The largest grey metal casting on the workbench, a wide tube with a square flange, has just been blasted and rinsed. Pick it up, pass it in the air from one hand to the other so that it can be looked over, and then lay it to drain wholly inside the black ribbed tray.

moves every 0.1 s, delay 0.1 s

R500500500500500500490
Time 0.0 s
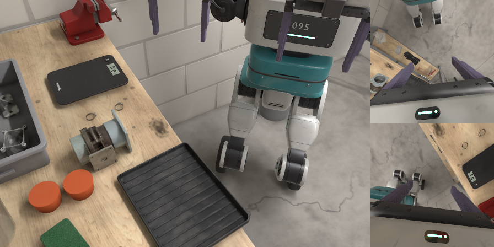C547 R494632456500600500404500528128e479581528 L568611398500600500596500473128e625571438

R497501494499501501500
R492502486499503501500
R485503472497506503500e497497481
R478504458495509505500e497496472
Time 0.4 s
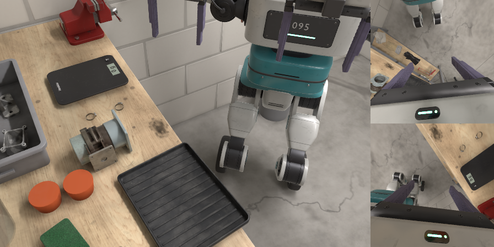C547 R492632452499600499405499531118e479580526 L568611398500600500596500473128e625571438

R473503449493512507500e497497467
R471502447492514509500e496501465
R470502446490516509500e495504464
R470502446489517510500e497504464
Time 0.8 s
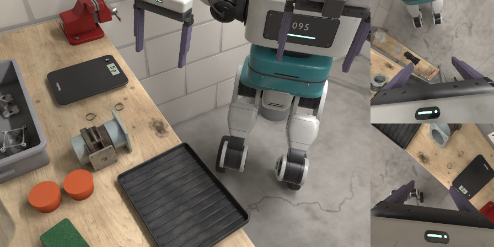C547 R480633430487599490413493549118e478579512 L568611398500600500596500473128e625571439

R470503446489518511500e497507462
R470504446489518511500e498510460
R470506448489518510500e499513460
R471508450489517510500e500516459
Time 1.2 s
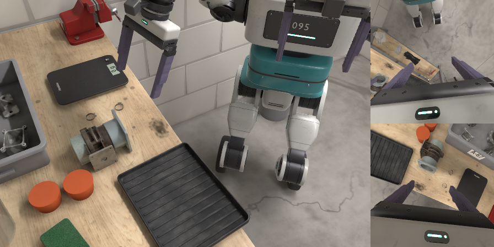C547 R467635407468593483431490572118e477582494 L568611398500600500596500473128e625571439

R475509456491514509500e500518463
R481511465493511507500e503514471
R487509477495507505500
R493505488497503503500
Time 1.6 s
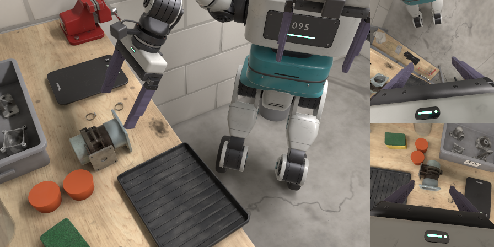C547 R457640389454587481448492585118e479589476 L568611398500600500596500473128e625571439

R497502496498501501500
hold
R500500500
hold
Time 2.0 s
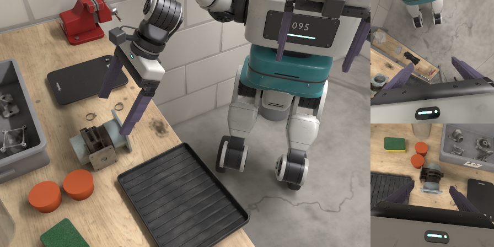C547 R456641387453586480449493586118e479590476 L568611398500600500596500473128e625571438

hold
R499502502
R496506504
R495515505
R497526503
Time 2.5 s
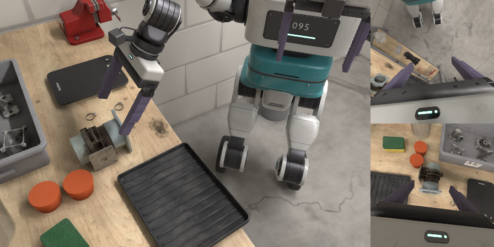C547 R455643389453586479449493586118e478590476 L568611398500600500596500473128e625571438

R499532501
R500533500
R500530500499500500500e492511499
R500528500499500500460
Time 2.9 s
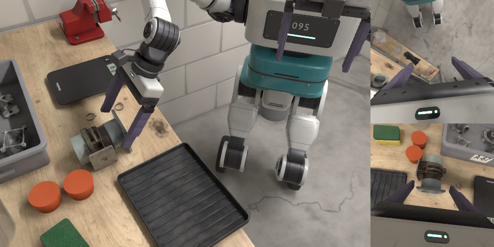C547 R455656389453586479449493586118e475593477 L568611398500600500596500473128e625571438

R500521500500500500460
R500513500500500500460
R501506500
R500502500500500500460
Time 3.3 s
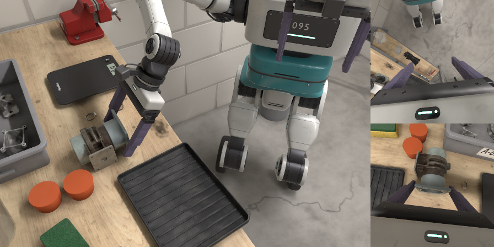C547 R455664389452585479449493586101e473596477 L568611398500600500596500473128e625571438

R500500500500500500460
R500500500500500500490
R500500500500500500490
R500500500500500500490
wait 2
R501490500 L501502500503498501500
R505479501500499500500 L503505499506495502500
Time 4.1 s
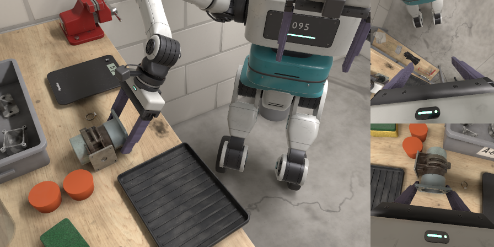C547 R455665389452585479449493586088e473597477 L568611398500600500596500473128e625571438

R515464502500492500500 L504508499511492503500e508511480
R527457506499484501500 L505509500514490504500e509514475
R533461507499478501500 L505509499516488505500e510514478
R537471508500474501500 L504507500517488506500
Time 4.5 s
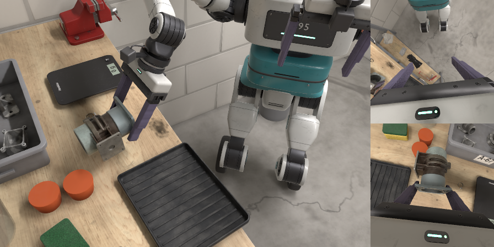C547 R461652391456586474439493579088e473592482 L569615397495599515598508484128e627575431

R539479508500472500500 L502507500516488506500
R540482509500472500500e490505520 L502506500516488505500e516515479
R541484510499473500500 L502505501516488505500
R542487510499473500500 L503505499517488505500
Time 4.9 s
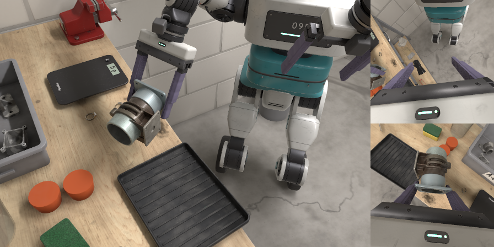C547 R478642394471586458412493547088e470592492 L570618397482591536598517506128e633581422

R544489511500473500500 L502505500517488505500
R545490512500473500500 L501505499516488505500
R547491512499473500500 L502504499516488506500
R548492513499472500500e496506503 L502503499516488506500
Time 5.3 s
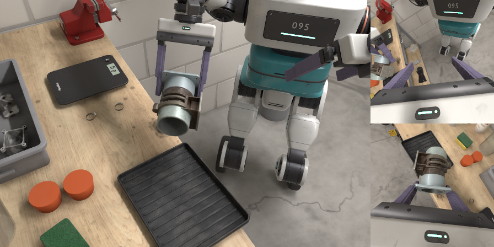C547 R500636400493586449400493502088e467593498 L571620397465576555593520532128e644588414

R550493515499472500500 L502503498516488505500
R551495516500473499500 L501503497516488505500
R555495517500473499500 L501503498516488505500
R558496518499473500500 L502503497516488505500
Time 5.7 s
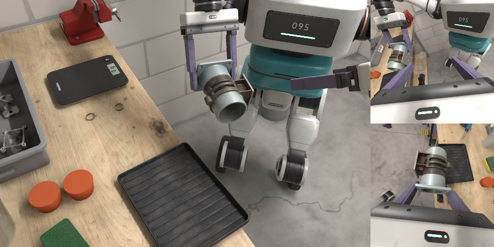C547 R519634406512586450407492465088e467594497 L572621396450560563585518550128e652593411

R555497518499477499500e506496487 L502504497515489505500
R550497516500481499500e507495485 L502503497514490505500
R537498512500487499500e506496488 L501503497510492503500e518513497
R523499507500493499500e503499492 L501502498506495502500
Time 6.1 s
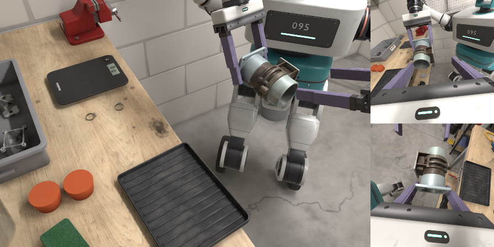C547 R543633413528586458425492434088e470591492 L572623395435540565573510567128e663599409

R509499503e500501497
R502499501e499501500
R500499500499500499500e498501502 L500499500
hold
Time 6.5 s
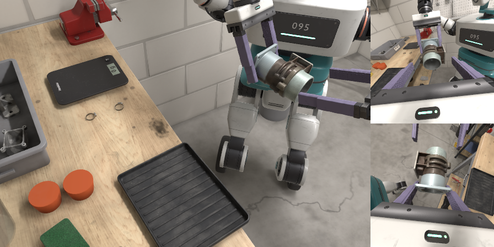C547 R549633415531586460430492429088e471591489 L572623394432535564570507571128e667601409

hold
L495503506
L488507512501499501500
L481510519
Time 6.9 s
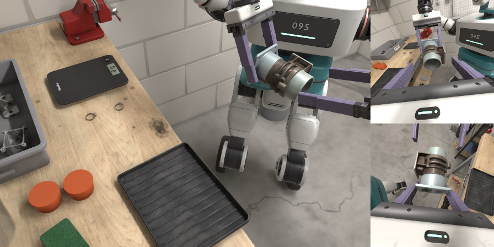C547 R549633415531586459430492429088e471591490 L572624395432536564570507571128e667601409

L477512523501499501500
L477512523e497498500
R500499500499500498500 L480511519500500500460e495497500
L485507513500500500460e495498500
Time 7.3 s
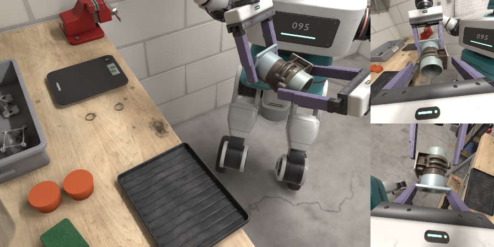C547 R549633415531586459430492429088e471591490 L562629404431534564569507572128e667601409

L491504508500500500460
R501498500500500500500 L497502504
L500501502500500500460
L500500501500500500490
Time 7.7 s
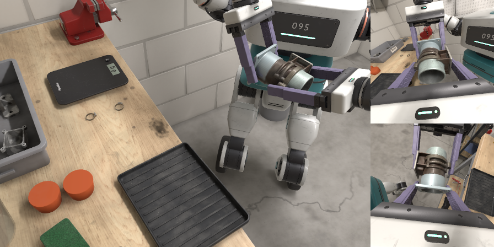C547 R549633415532586459430493429088e471591490 L558631408430534563569508572105e666601409

L500500501500500500490
L500500501500501500490
hold
hold
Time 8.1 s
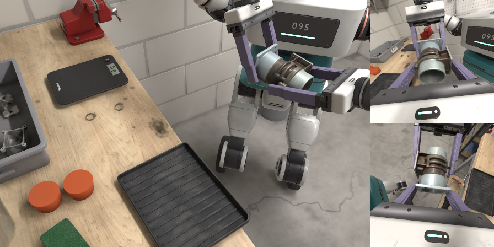C547 R549633415532586460430493429088e471591490 L558631408430533564569508572105e666601409

hold
R500500500500500500540
hold
hold
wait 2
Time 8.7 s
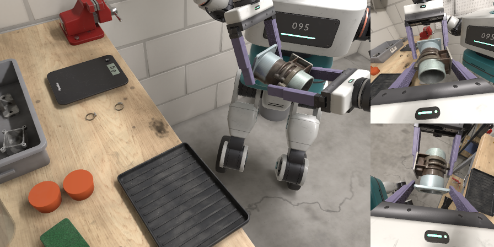C547 R549633415532586460430493429128e471591490 L558631408431534564570508571105e665601409

hold
hold
hold
R496489505e496503502
R490477512e493507504 L499499499
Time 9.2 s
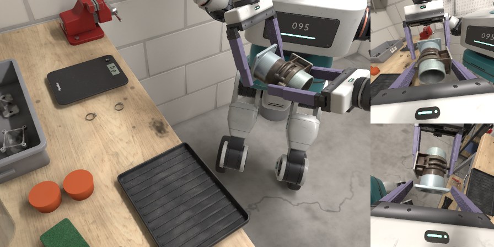C547 R548631416532586460430493429128e471591490 L558631408431534564570508571105e665601409

R483466520e490511507 L494501496
R477462528500500500500e489514508 L487503490500499500500
R470471534e485520512 L474505478500494500500
R467484536e483525515 L463506469500488500500
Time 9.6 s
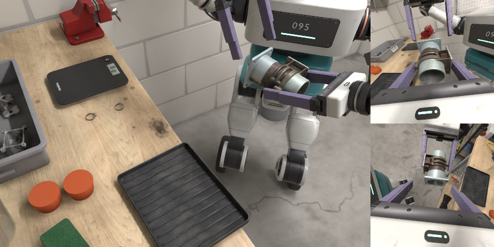C547 R540618426532585459430492429128e467595492 L554632405430534563569508572105e662602407

R473493529e487521512 L457507464500481500500
R483497519e492514507 L457507461500476500500
R492499509e497506502 L459507460500474500500
L461508461501474500500
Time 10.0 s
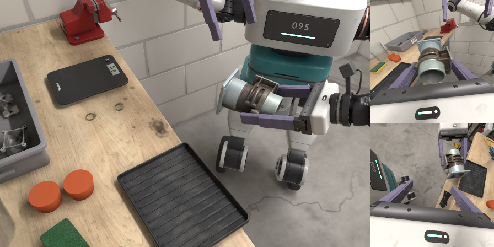C547 R530615437532586459430492429128e461605498 L533636386413535535540508591105e652602406

L463508463500474500500
L465508464500474500500
L467508465500474500500
L468510466500474500500
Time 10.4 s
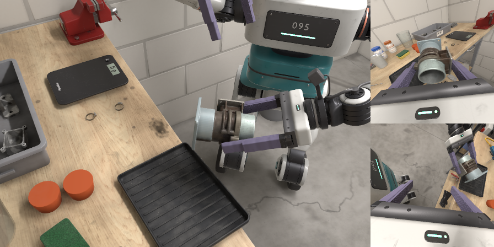C547 R530615436532586460430493429128e461605498 L519640373407535504507507599105e647601406

L470511466500474500500
L471512467500474500500
L473515468499474500500
L475517470499475500500
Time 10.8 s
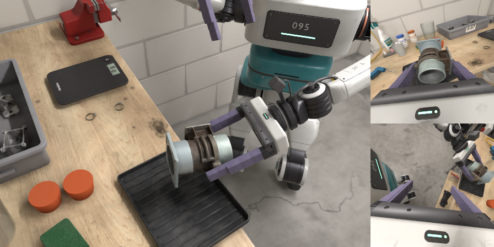C547 R530615436532586460430493429128e461605498 L505646358412536468469507595105e632599409

L480520475499479500500e453507517
L486521481499485500500e466516509
L493518488
L498511494500498501500
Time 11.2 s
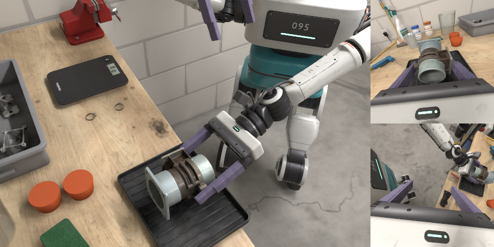C547 R530615436532586460430493429128e461605498 L497656348424536446445508583105e610604416

L500504498500499501500
hold
hold
hold
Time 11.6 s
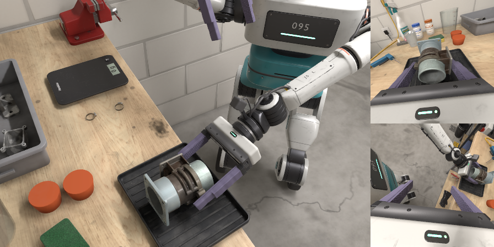C547 R530615436532586460430493429128e461605498 L496658348424536445444507582105e610605415

hold
L500499500
hold
L500498500
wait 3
L500500500
L500501500
L500503500e505507494
L500503500e506509492
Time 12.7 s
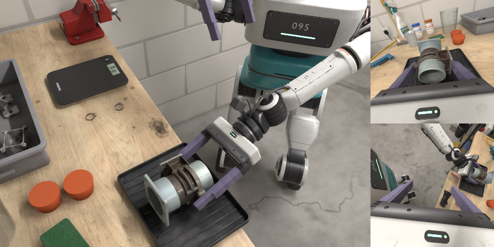C547 R530615436532586460430493429128e461605498 L496658348424536445444507582105e610606415

L501504500
L500503501
L500504501
L500505501e503508495
